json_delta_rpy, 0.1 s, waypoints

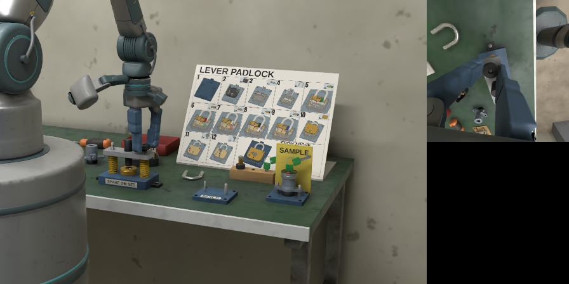R 495 48 103, 0 -1 -100, -95 32 0, 28. Base. Camera -743 -943 518, 82 51 -25, 53 -85 1

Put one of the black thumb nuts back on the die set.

{"arm": {"position": {"x": 4.4, "y": 5.7, "z": -1.2}, "rotation": {"roll": 0.6, "pitch": 0.2, "yaw": -31.0}, "grip": 0.26}}
